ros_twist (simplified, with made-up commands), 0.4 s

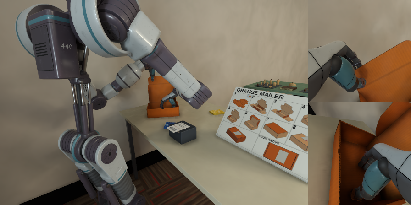R 674 -33 22, 1 0 -100, 1 100 0, 75, tips 22 9 153, 30 105 154, 6 104 154. L 714 115 293, 37 19 -91, -81 -43 -41, 27, tips 22 -34 153, 30 -81 155, 6 -81 155. Base. Camera -433 -581 481, 82 50 -29, 50 -86 -9

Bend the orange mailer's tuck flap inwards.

right_twist: {linear: {x: 0.000, y: 0.000, z: 0.000}, angular: {x: 0.00, y: 0.00, z: 0.00}}
right_gripper: {position: 0.073}
right_thumb: {thumb_x: 0.000, thumb_y: 0.000, thumb_z: 0.000}
right_index: {index_x: 0.000, index_y: 0.000, index_z: 0.000}
right_middle: {middle_x: 0.000, middle_y: 0.000, middle_z: 0.000}
left_twist: {linear: {x: 0.000, y: 0.000, z: 0.000}, angular: {x: 0.00, y: 0.00, z: 0.00}}
left_gripper: {position: 0.012}
left_thumb: {thumb_x: 0.000, thumb_y: -0.011, thumb_z: 0.000}
left_index: {index_x: 0.000, index_y: 0.018, index_z: 0.000}
left_middle: {middle_x: 0.000, middle_y: 0.019, middle_z: 0.000}
cmd_vel: {linear: {x: 0.000, y: 0.000}, angular: {z: 0.000}}
